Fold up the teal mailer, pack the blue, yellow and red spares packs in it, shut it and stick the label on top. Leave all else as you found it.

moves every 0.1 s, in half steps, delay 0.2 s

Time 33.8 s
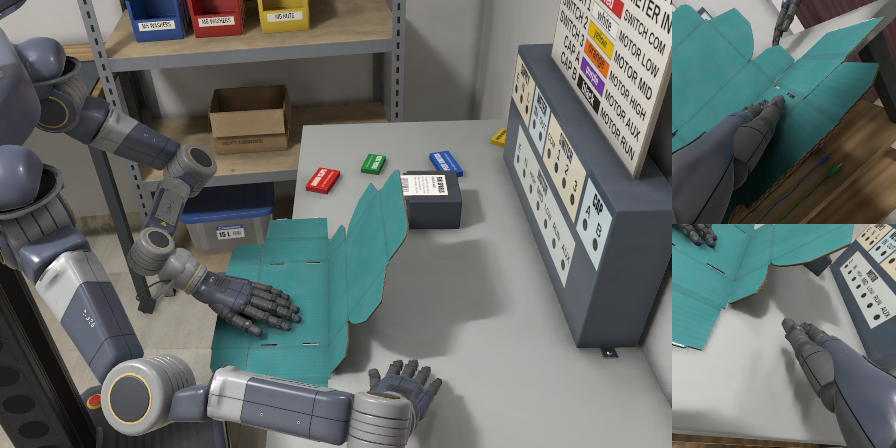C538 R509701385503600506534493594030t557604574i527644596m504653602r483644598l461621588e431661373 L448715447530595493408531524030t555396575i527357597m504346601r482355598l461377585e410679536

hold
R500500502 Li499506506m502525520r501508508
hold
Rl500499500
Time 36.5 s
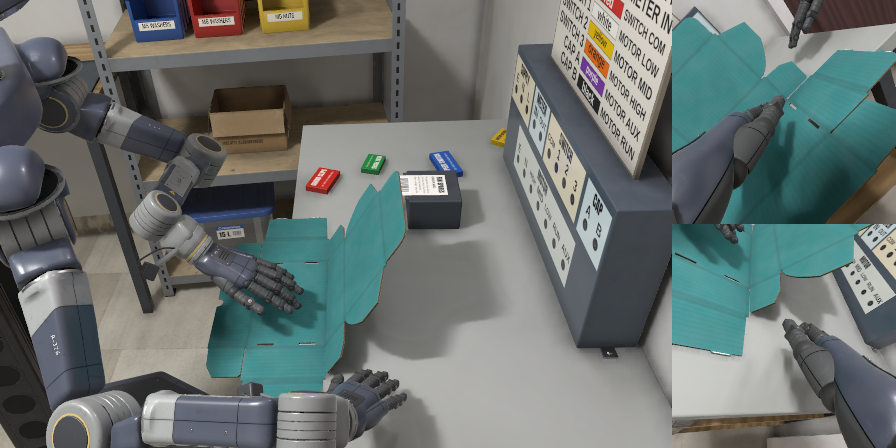C538 R489697379504600506547493588030t556604574i527644596m504653602r483644598l461621588e405674366 L448698448516599495407517531026t555396575i526360601m504351607r483355597l461377585e417671538

R409476512 L464484539506530513500
R410472520 L462484539506530513500
R419470537e454524516 L459484542506530513500
R434474553e467520518 L457484544508530513500
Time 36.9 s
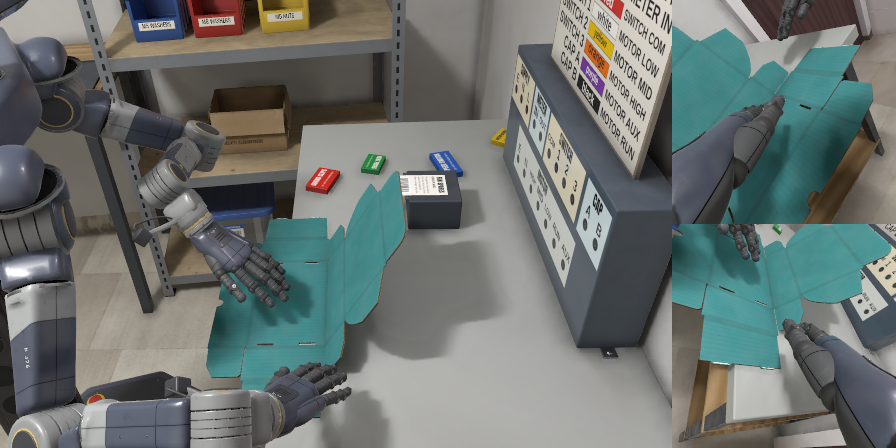C538 R469692381505600507549491587030t556604574i527644596m504653602r483644598l461621588e391682370 L441695456504600496415506553028t555396575i526360601m504347602r483355597l461377585e414668549

R458480562500494502500e487516517 L457486544508528511500
R481484566500490502500l500499500e506508509 L457486542508528511500
R497486576500482502500 L457488542508528511500
R507488582502476500500 L455490543510528508500e488482535
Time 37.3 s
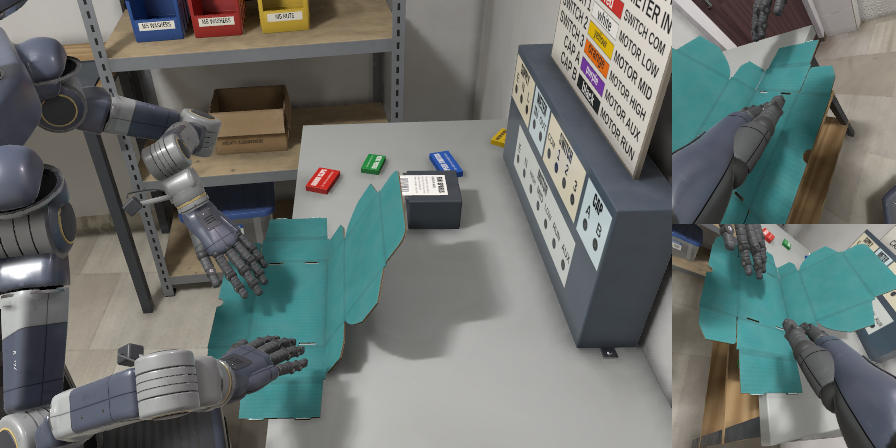C538 R457687393505600507547491588030t556604574i527644596m504653602r483644598l461621588e387686373 L432692466496600502429495570028t555396575i526360601m504347602r483355597l461377585e411666558

R514492591502470500500l499504495 L449496544510528508500e482486536
R518494590500468500500e547474479 L441506545510526508500e474494537
R513496559500480500500e528474477 L434516549507526507500
L434518549507524505500
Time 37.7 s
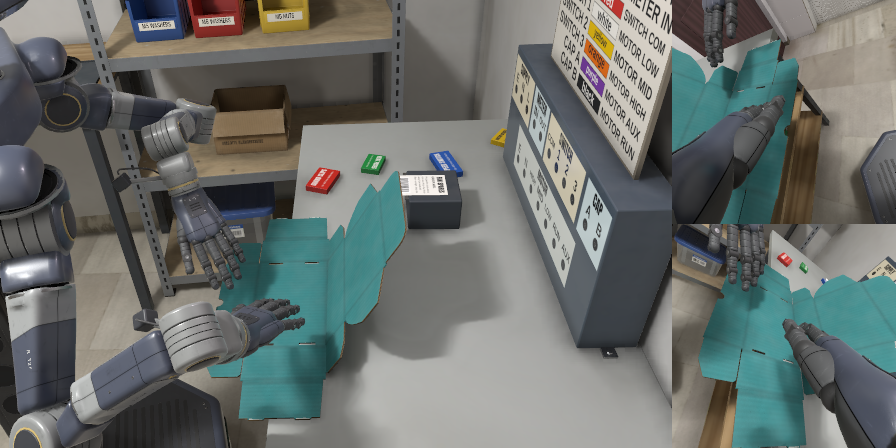C538 R459685411503600508529491595030t556604574i527644596m504653602r483644598l461619590e396683372 L421690475490599510446486583028t555396575i526360601m504347602r483355597l461377585e407663566

L457512530505514503500
L483504509
hold
hold
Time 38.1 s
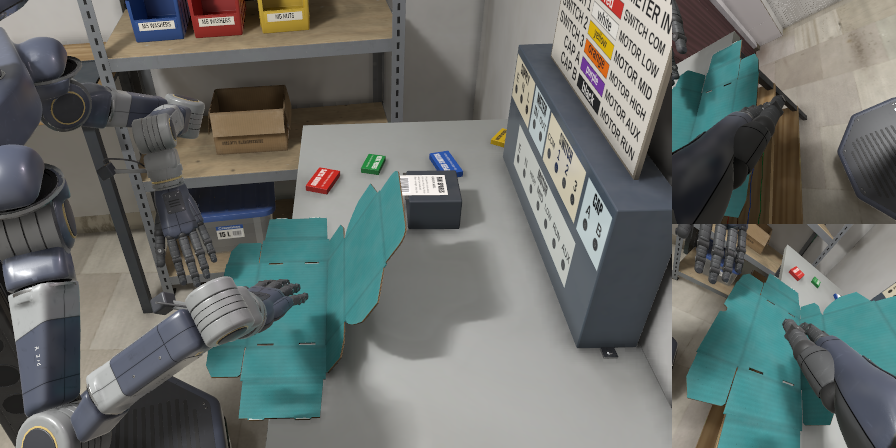C538 R460685416502600508524491597030t556604574i527644596m504653602r483644598l461620588e397681370 L410693483489598516459481589028t555396575i526360601m504347602r483355597l461377585e400664572

hold
hold
R496498501
hold
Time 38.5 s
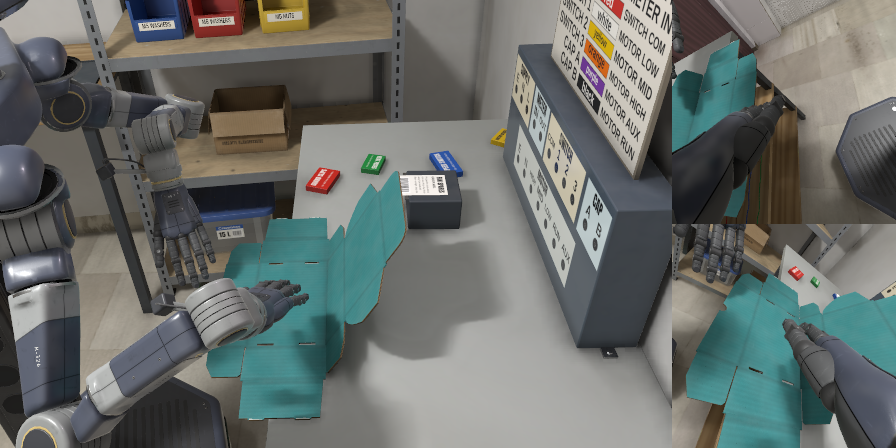C538 R460685416502600509524491597030t556604574i527644596m504653602r483644598l461621588e397681370 L410693483489598516458481589028t555396575i526360601m504347602r483355597l461377585e401664572

hold
Ri500500501
Rt510493505i499495506m500498503
Rt522468520i497486514m500488511r501495505
Rt513438539i495471523m500472519r502488512l503497504
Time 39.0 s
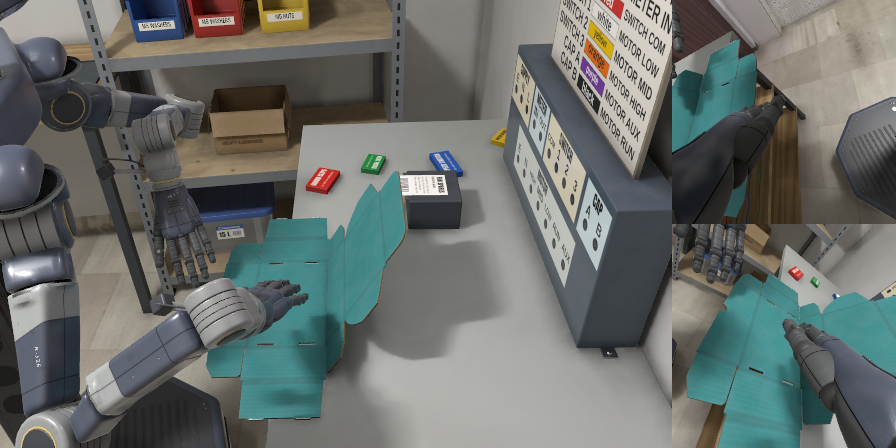C538 R460685416502600509524491597031t558602575i527643598m504653602r483644598l461621588e397681370 L410693483489598516458481589028t555396575i526359601m504347602r483355597l461377585e401664572

Rt480416544i496471520m499466518r504476518l507493507
Rt442415529i497481511m499468511r503475516l510486512 Li500501500
Rt450446512i499488505m500480505r502481510 Li500497496
Rt468472498r501487505l504493505
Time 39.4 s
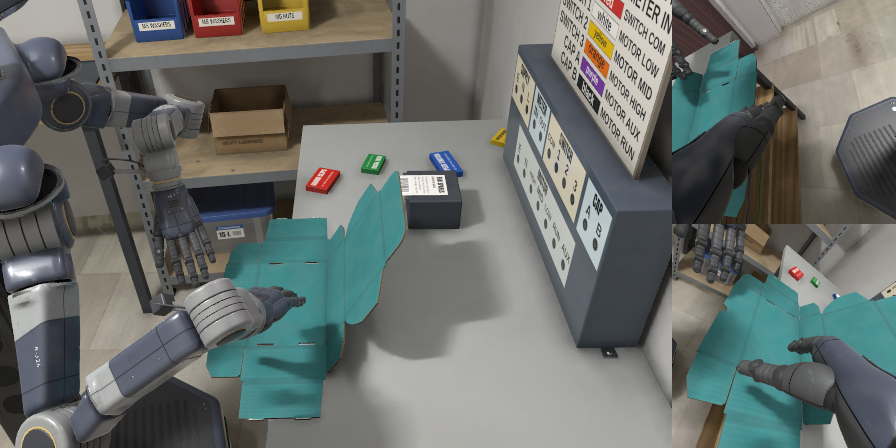C538 R460685416502600509524491597083t549516625i522611622m504616624r486621616l468612597e397681370 L410693483489598516458481589028t555396575i526360601m504347602r483355597l461377585e401664572

Rt487490497r501491503
Rm500499500
hold
hold
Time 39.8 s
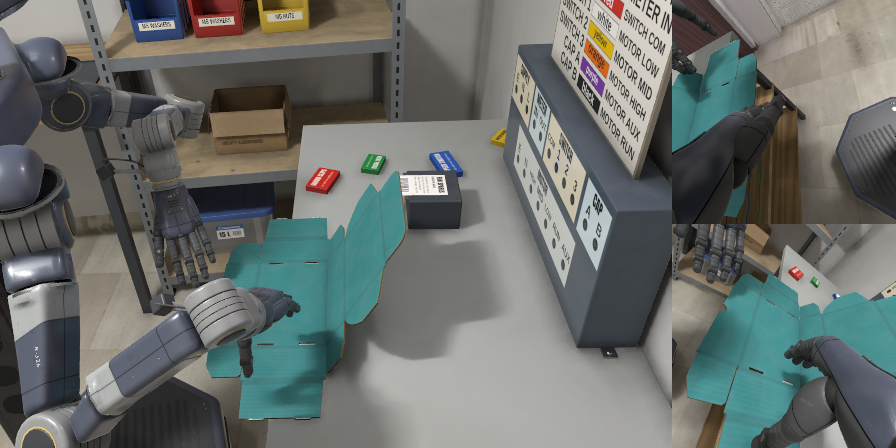C538 R460685416502600509524491597096t516488623i521606624m504606626r487607622l472605602e397681370 L410693483489598516458481589028t555396575i526359601m504347602r483355597l461377585e401664572

Li500501500
Li500497496
hold
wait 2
Li500501500
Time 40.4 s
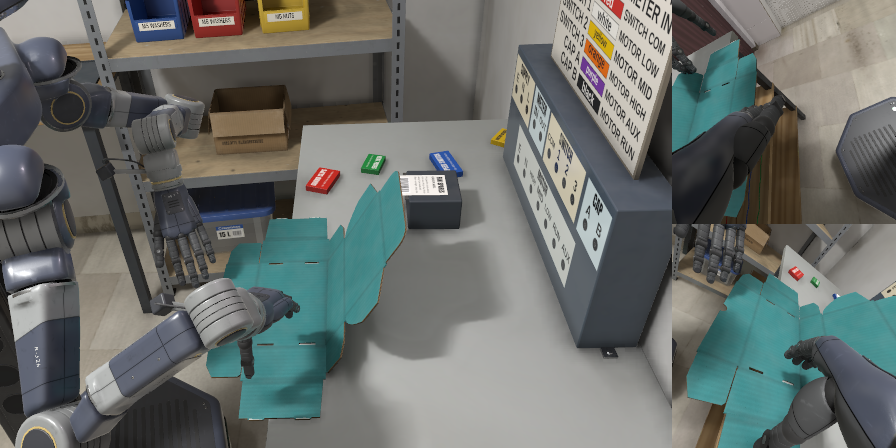C538 R460685416502600509524491597096t515488623i521606624m504606625r487607622l472605602e397681370 L410693483489598516458481589028t555396575i526360601m504347602r483355597l461377585e401664572

Li501497496
hold
hold
hold
hold
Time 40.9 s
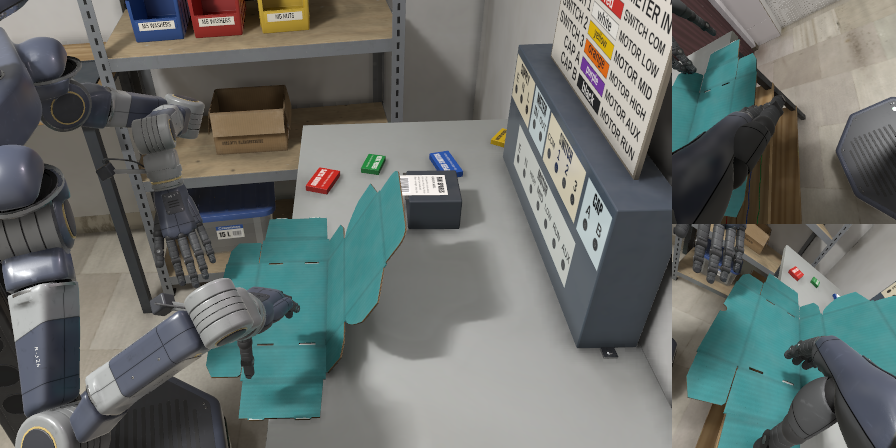C538 R460685416502600509524491597096t515488623i521606624m504606625r487607622l472605602e397681370 L410693483489598516458481589028t555396575i527359600m504347602r483355597l461377585e401664572

Li500501500
Li500497496
hold
hold
hold
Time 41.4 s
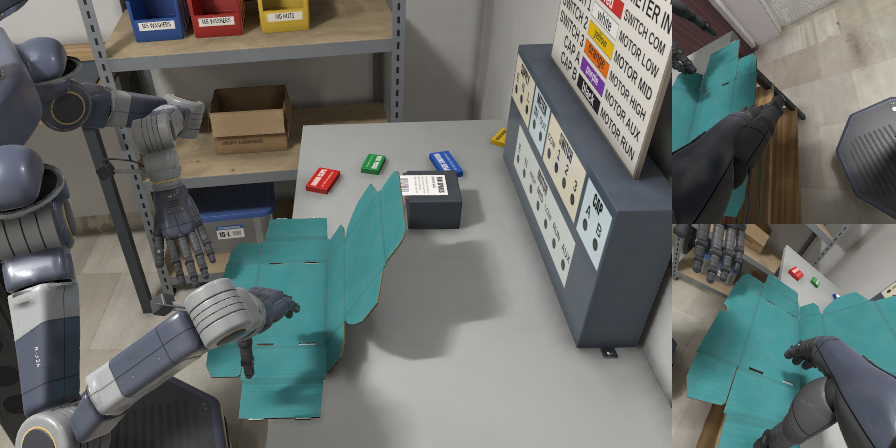C538 R460685416502600509524491597096t515488623i521606624m504606625r487607622l472605602e397681370 L410693483489598516458481589028t555396575i526360602m504347602r483355597l461377585e401664572

R512498543496492501500t500509502i500492502m500496500r500496500l500497502 L497520505i500501500
R525498583492486501500t500510502i500490502m500489500r500489500l500492504 L496542509500502498500i500498497
R532500598492484501500i500492501 L498550511
R530500596492484501500t500510501i500495501m499500500 L496550509
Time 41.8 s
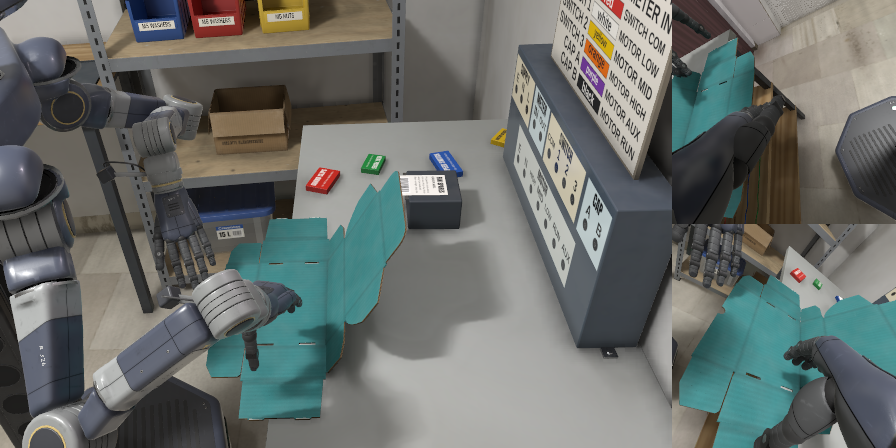C538 R463685424501600506519494598090t515495624i521599625m504601625r488601622l472601604e405680371 L410698484489598516459481589027t555396575i526361602m504347602r483355597l461377585e397667573

R527498584494484499500t500501500i500499500m500498500l500502499e576470517 L495550507500502498500i501496495
R523498571496486499500t500509501i500495501m500496500l500500501 L495544507
R516502546498490498500t500497499i500501499m500498500 L495526505
R510508523498492498500t500506500i500498500m500499500
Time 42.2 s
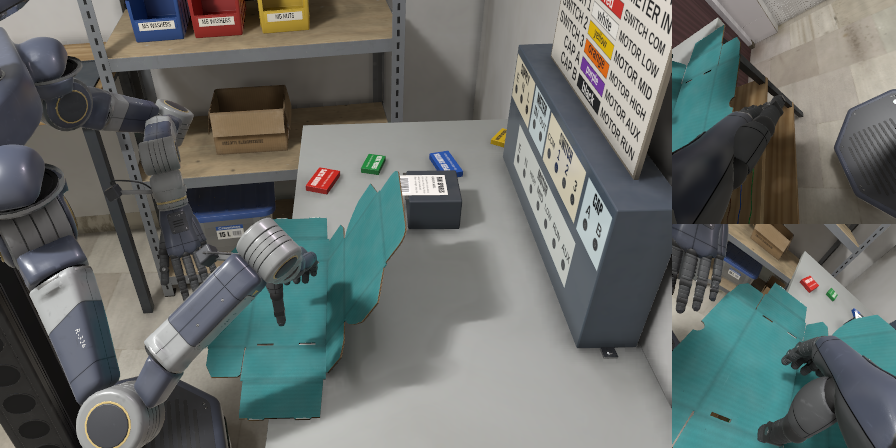C538 R470685443500600501507499600078t515501625i521594626m504596625r488596622l472599605e421674375 L410709486490598516460481590028t555396575i526359601m504347602r483355597l461377585e390671575

R505524507500494500500t500495499i500503499m500501500 L498500500i500501500
R504542501502494500500 Li500497496
R502560500
R500566500500498500500
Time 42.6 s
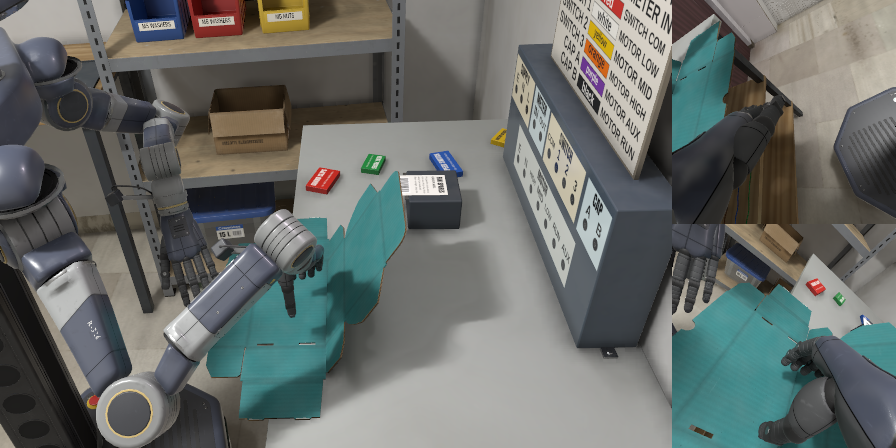C538 R472690446500600500502500600080t515501625i521595625m504595626r488596622l472595607e422675377 L409710486491598516460481590027t555396575i526361602m504347602r483355597l461377585e389671576

R498542500
R498514500 Li500501500
Li500497496
hold
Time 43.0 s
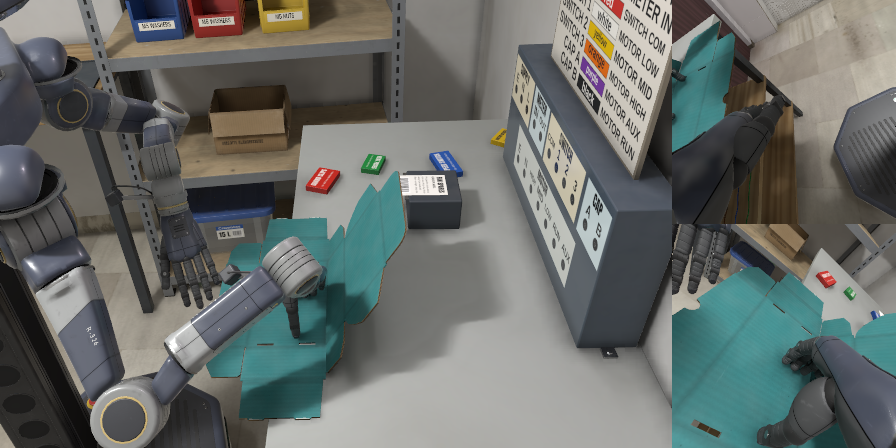C538 R472700446500600500501500600082t515499625i521596625m504596626r488596622l472595607e419679379 L410710486491598516460481590028t555396575i526360601m504347602r483355597l461377585e389671576

hold
R498504500 Li501497496
R498510500 Li500501500
R498512500 Li501497496
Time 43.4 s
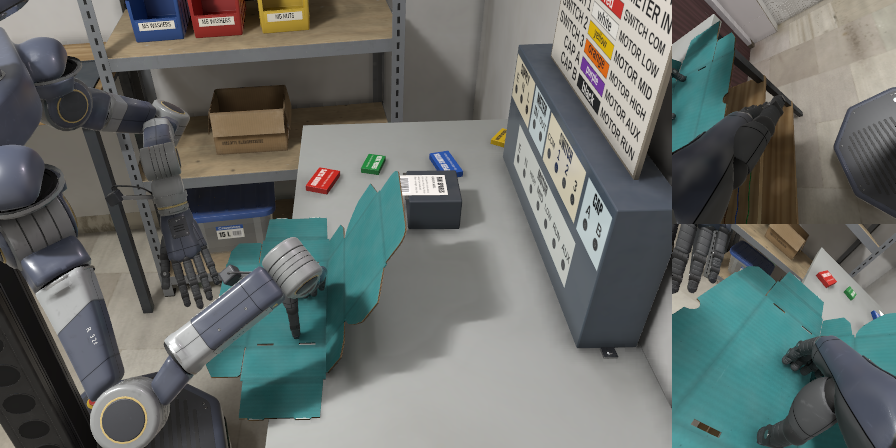C538 R472700446500600500501500600082t515499625i521596625m504595625r488596622l472595607e418680379 L409710486491598516460481590028t555396575i526359600m504347602r483355597l461377585e389671576

R498518500
R498522498
R498528498 Li500497496
Rt500501500 Li500501500
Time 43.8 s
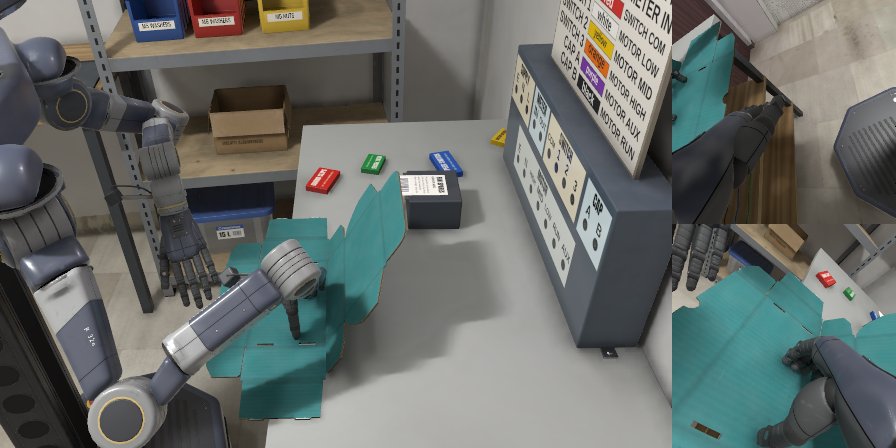C538 R472700446501600501501499600082t515498624i521596625m504595625r488596622l472595607e418680379 L409710486491598516460482590028t555396575i527359601m504347602r483355597l461377585e389671576

R499528496 Li500497496
hold
Rm501502502
Rt500502501i500499500m501503502 L508500499
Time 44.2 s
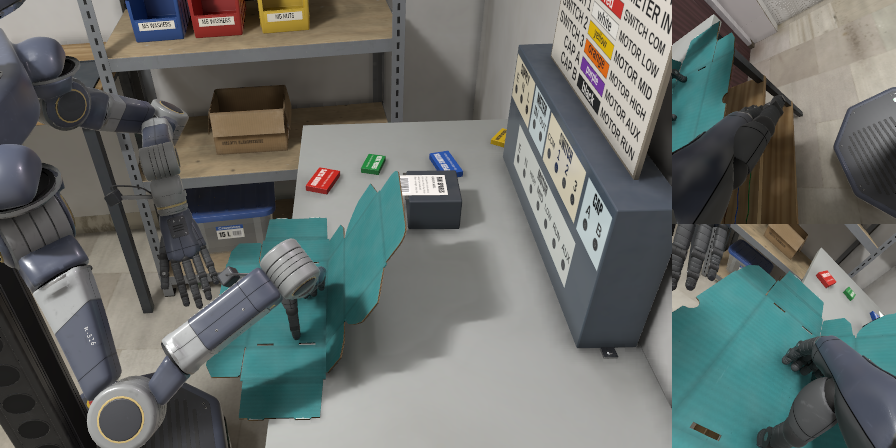C538 R472700446501600501501499600083t515497624i521596625m504594624r488596622l472595607e418680380 L409710486491598516460482590028t555396575i526360601m504347602r483355597l461377585e389671576

R499532496t500503501 L538508495498500498500i500501500
R499534496 L563514491495498495500i500498497
R499538496498498502500m500504503 L545498490493494495500e506498497
Rt500504501 L523476490489488494500l493498497
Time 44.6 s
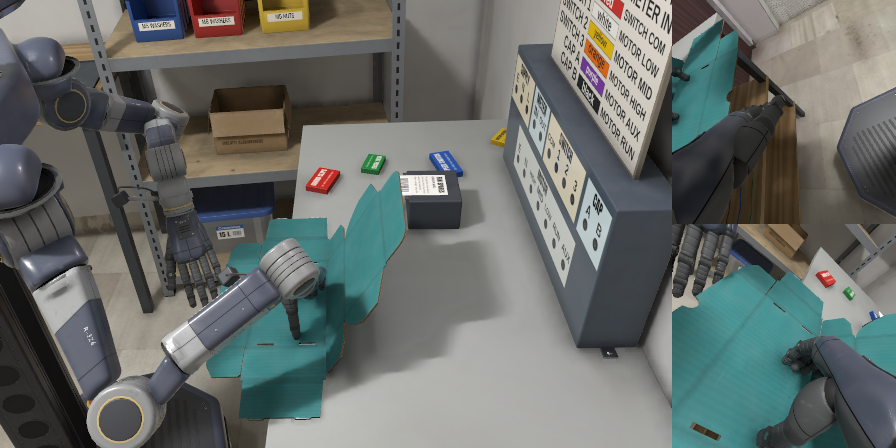C538 R472700446502600501502499600083t515497624i521595625m504594624r488596622l472595607e418680380 L414711486491598515460483590028t555396575i526361602m504347602r483355597l465379588e389671575

Ri500500501m502504503 L512460486486480490500i501496495l492497496
R497540494t501506501m503503503 L509454480484472491500l491496495
L515452479488466492500l493495495
Rt501507501i500497500m502499501 L520456478493464495500i500501500l492495494
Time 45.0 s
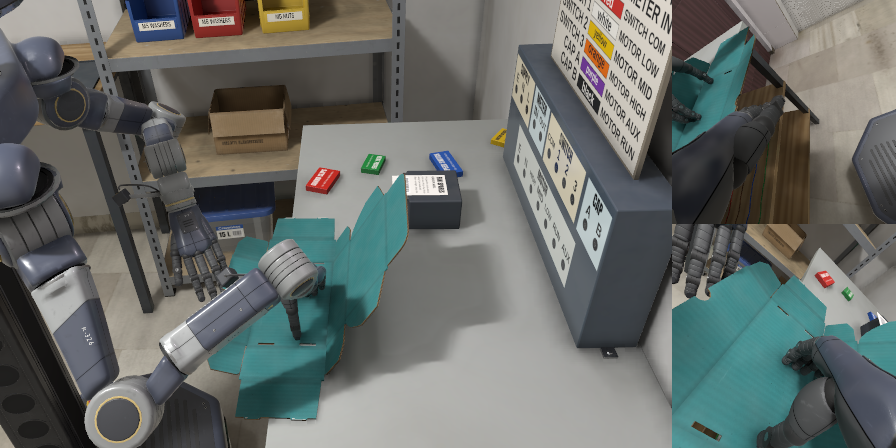C538 R472700446503600501502499600085t514496624i521595626m503597625r488596622l472595607e417681380 L417705482497600504448495585028t555396575i527359601m504347602r483355597l464382590e387673575

R497542496t501514501i500493500m501495500 L528462477495464497500i500497496l493495493
Rt501523501i500489500m501492500 L532470476498462498500l493495493
Rt501524501i500489501 L540480474500462498500l495494492
Rt501520501i500491501 L546490471502462500500l496495493e553502446
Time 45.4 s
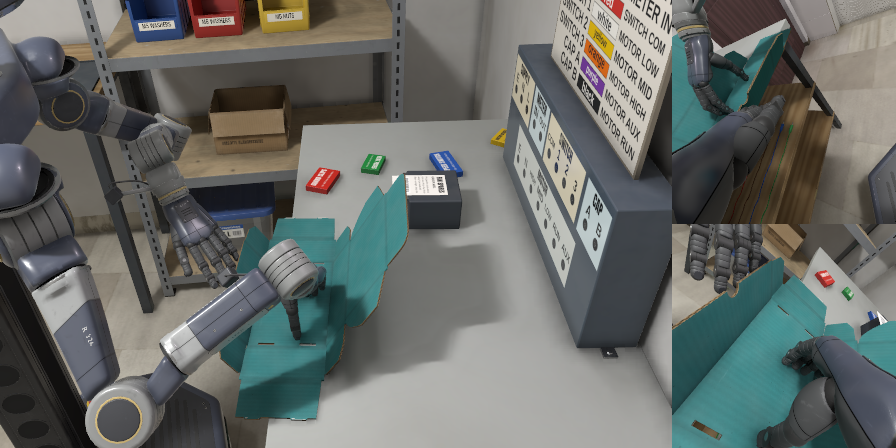C538 R472700446502600501502499600085t514496624i521595625m503598624r488596622l472595607e418680380 L421697477498600500427499569028t555396575i526360601m504347602r483355597l459378586e394677566

Rt501516501i500493501m501494501 L547502469502462500500l497496493e547500447
Rt501512501i501495501m501495501 L547514469500464498500i500501500l499497495e535504449
Rt501509501i501496501m501496501 L541522478500474500500i500497496r496498499l503501502
Rt501508501i501497501 L528520489500486502500r499499500l504502503
